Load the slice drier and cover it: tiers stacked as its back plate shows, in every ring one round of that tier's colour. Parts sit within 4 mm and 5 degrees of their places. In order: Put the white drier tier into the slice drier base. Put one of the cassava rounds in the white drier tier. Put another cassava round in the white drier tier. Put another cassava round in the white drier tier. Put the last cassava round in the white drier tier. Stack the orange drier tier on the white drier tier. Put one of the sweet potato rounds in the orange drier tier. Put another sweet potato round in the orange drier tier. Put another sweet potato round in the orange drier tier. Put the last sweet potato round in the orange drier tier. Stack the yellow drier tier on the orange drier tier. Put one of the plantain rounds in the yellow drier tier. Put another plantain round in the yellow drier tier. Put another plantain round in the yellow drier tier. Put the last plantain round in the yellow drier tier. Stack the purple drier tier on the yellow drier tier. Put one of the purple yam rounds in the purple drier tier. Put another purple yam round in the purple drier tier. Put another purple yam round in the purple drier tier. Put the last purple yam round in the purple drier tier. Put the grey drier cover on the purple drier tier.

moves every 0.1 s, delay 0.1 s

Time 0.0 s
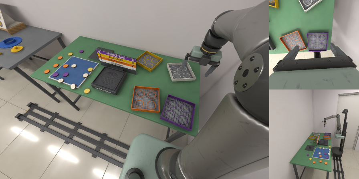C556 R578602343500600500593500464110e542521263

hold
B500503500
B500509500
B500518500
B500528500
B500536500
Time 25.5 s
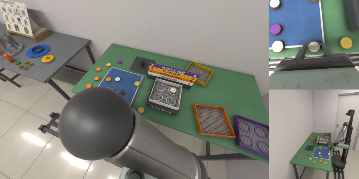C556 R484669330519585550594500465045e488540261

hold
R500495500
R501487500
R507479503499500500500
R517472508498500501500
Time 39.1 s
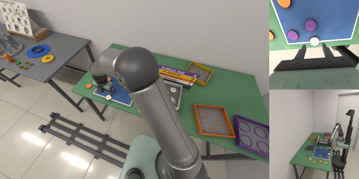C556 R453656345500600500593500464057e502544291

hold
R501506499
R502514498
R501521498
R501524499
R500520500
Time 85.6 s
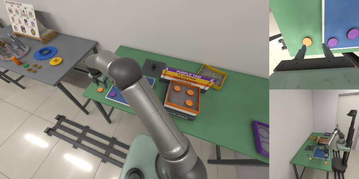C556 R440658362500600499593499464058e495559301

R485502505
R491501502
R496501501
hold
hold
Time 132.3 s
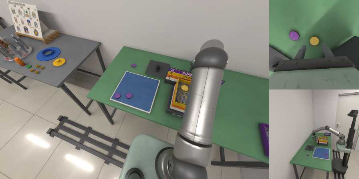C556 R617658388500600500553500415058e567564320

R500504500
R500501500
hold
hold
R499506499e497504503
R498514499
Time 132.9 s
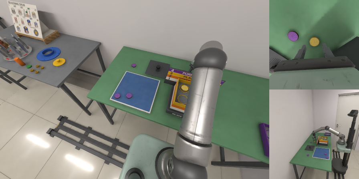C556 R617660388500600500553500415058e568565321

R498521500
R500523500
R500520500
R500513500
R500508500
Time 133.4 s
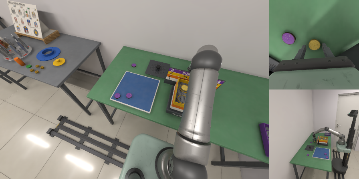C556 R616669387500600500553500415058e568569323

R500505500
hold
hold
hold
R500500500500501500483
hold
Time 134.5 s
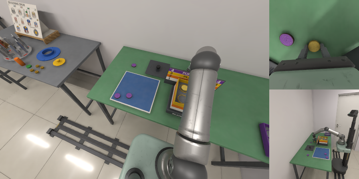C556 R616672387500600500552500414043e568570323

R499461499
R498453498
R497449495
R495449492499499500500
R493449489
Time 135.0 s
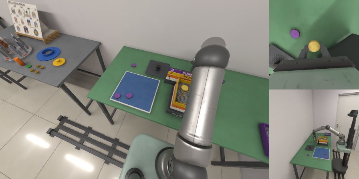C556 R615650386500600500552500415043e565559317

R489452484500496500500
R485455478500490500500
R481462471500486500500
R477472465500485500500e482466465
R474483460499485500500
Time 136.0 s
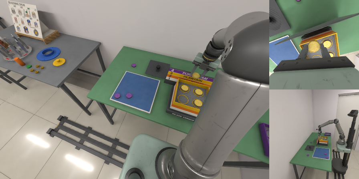C556 R593621352500600501583501445043e551527280

R472513458499486500500
R473517459499490500500
R476523465500494500500
R483529474
R490529484
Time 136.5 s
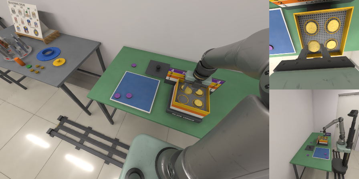C556 R578630330500600501593500464043e549520261

R496523494
R499515499
R500509500
R500504500
hold
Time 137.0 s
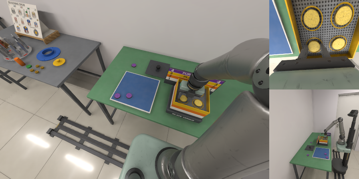C556 R575641326500600500593500464043e549521264

hold
R501500500
hold
R500500500500500500515
hold
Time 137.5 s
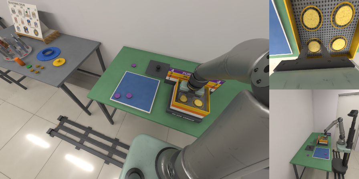C556 R576641326500600500593500464044e549521265

hold
hold
R500495500
R501487500
R508480497
R521476491
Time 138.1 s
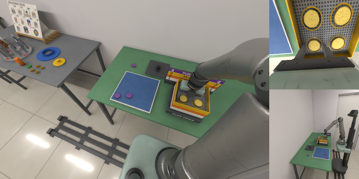C556 R576639326500600500593500464058e549521262

R534479485
R543487482499501500500
R546495480
R547500479500501500500
R548502479500502500500
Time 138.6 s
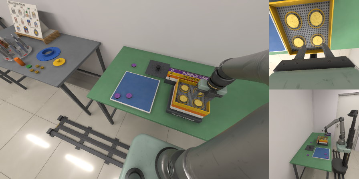C556 R594630318500600500593500463058e552520256

R548504479
R548504479500501500500
R548504479
R548505480500501499500e517508521
R547505480500502499500
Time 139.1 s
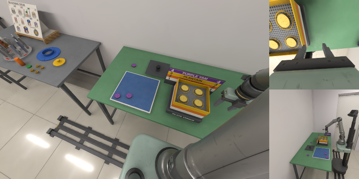C556 R621632306499600500592501461058e559522264

R547504479
R548504479500501499500
R548504480500502500500
R548504479
R548505479500501499500
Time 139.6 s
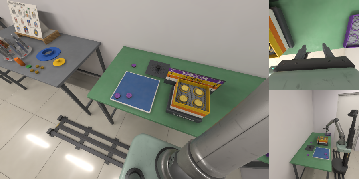C556 R647634294499600500591501458058e573528274

R547505479500501499500
R547506480
R547508479500501499500
R546512480500502499500e537526504
R545518481e538529503
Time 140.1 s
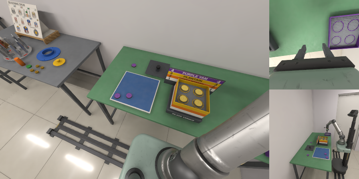C556 R671637284499600500590501457058e593539277

R538525484
R526530487
R514529494
R506523498
R501515499
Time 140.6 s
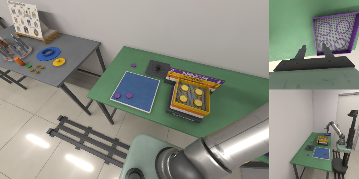C556 R691651275500600500590500456058e609553278

R499509500500500500500
R500504501
hold
hold
hold
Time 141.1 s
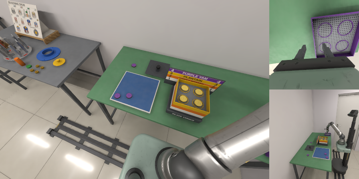C556 R691655274500600500590500456058e611555278

R500507499500499500474
R500515498
R500523498500499500500
R500526499500498500500
R500522500
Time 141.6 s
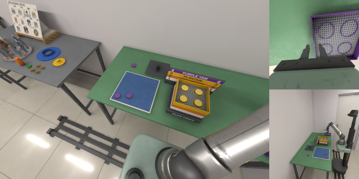C556 R691663274500600500591500458032e613557278

R500515500
R500508500
R500505500
hold
hold
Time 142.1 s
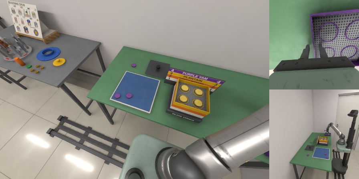C556 R691669274500600500591500458032e616561278

hold
R500500500500500500468
hold
hold
hold
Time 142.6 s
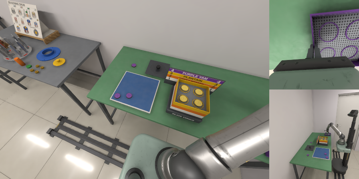C556 R692669274500600500591500458003e616561278

R500495500
R499486501
R495473503
R488461506e478476504
R478458511
R468463518
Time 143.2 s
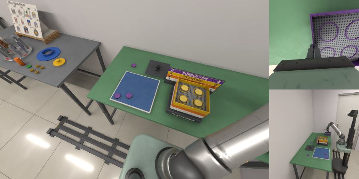C556 R690661275499600500591501458003e611555279

R461471521
R457477523
R455482524499499500500
R454485525
R453487525500499500500
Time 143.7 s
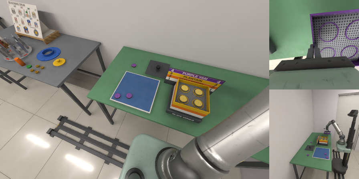C556 R667643287500600500591500459003e590538280

R453487525500499500500
R453487525500499500500
R454487525e465486491
R454488525500499500500
R453488525500498500500
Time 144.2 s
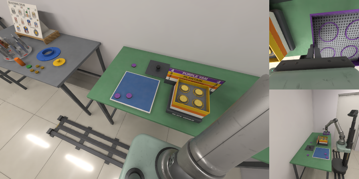C556 R641636301500600500592500460003e570528276

R453487524
R453487525
R454488525
R454488525500499500500
R453487525
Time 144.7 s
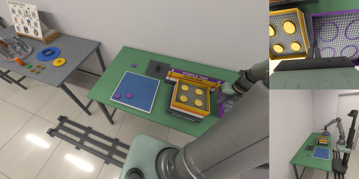C556 R615629315500600500592500461003e556522266

R453487525500499500500
R454488525500498500500
R453488525
R453489525
R453492525
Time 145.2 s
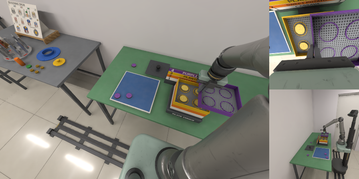C556 R589623329500600500593500463003e550520260

R457498523
R463506520500499500500
R475512514
R489516506
R498515500
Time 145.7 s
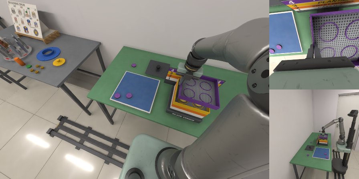C556 R568623340500600500593500464003e546521264

R501509500
R501504500
hold
hold
hold
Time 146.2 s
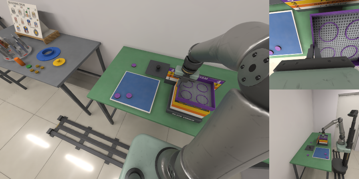C556 R567628341499600500593501464003e546522267

R500501500499500499500
R500503499
R500505499499500498500
R501505498
R500505499
R500504500
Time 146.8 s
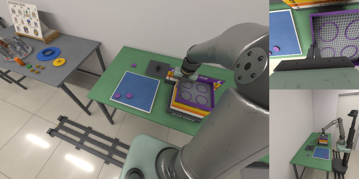C556 R567630340501600499593499464003e546522268

R500503500
R501502500
R501502500
R500503500
R500503500
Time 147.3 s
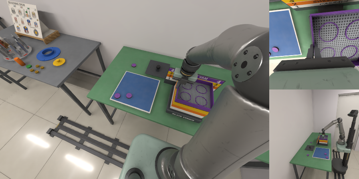C556 R568632340501600499593499464003e545523269

R500502500
R500502500
hold
hold
hold
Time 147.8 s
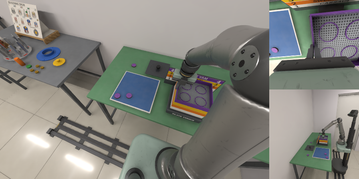C556 R568634340501600499593499464003e545523270

R500500500500500500540
R500500500500500500540
R500500500500500500534
hold
hold
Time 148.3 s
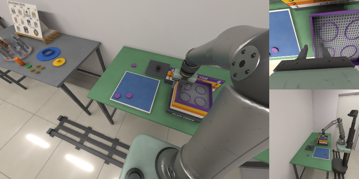C556 R568634340501600500593499464058e545523270

hold
R500495500
R501487500
R506480508
R513476522e498503510
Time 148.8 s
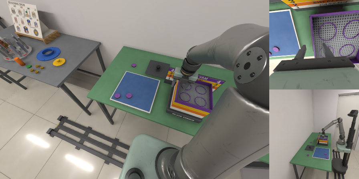C556 R568630341501600500593499464058e546522268

R521480535501500500500
R525488543502500499500
R529495546503500499500
R528499547504500499500
R528501546504500499500
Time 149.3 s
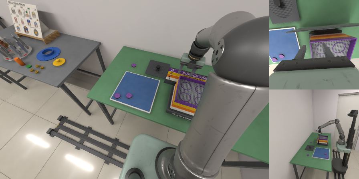C556 R581622362502600503593499464058e546527281

R528502546504500499500
R529503547504500499500
R529503547504500498500
R528506547504500498500
R527511546504500499500
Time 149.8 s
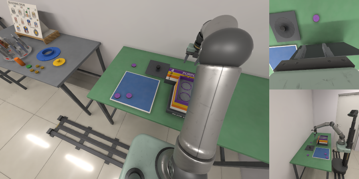C556 R597623387504599509593499464058e554540302

R527518543504500499500
R525526539
R520535533
R515544526
R510547517
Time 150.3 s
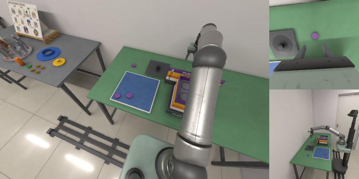C556 R610637408505599512593500464058e565563320

R506546510
R503538504501500500500e500517508
R501527502
R499516501
R500509500
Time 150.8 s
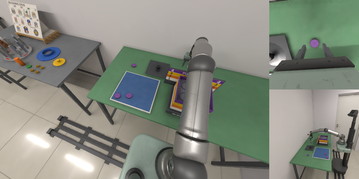C556 R612658412505599513593500464058e569577327

R500504499
R500502499
hold
hold
R500506499
R500514499
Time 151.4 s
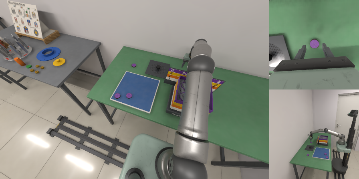C556 R612660412505599513593500464058e569578327

R500521499
R500523500
R500519500
R500513500
R500507499
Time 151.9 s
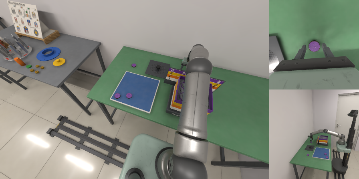C556 R612670412505599513593500464058e569582328

R500504500
R500502500
hold
hold
hold
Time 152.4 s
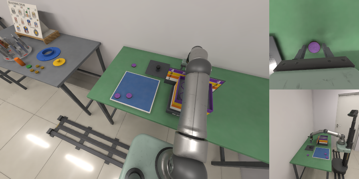C556 R612672412505599513593500464058e569583329

R500500500501500500484
hold
hold
hold
R500494500
R500485500
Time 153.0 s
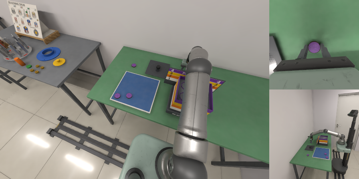C556 R612672412505599514593500464044e569582328

R500472499
R500459497
R499451494
R499448489
R498449483
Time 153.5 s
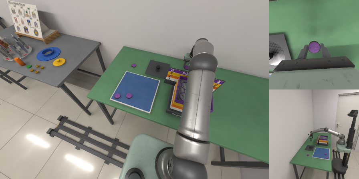C556 R612654410505599514593500464044e568572325

R497451476
R496456469499500500500
R496462462e485460470
R495469456
R494477451
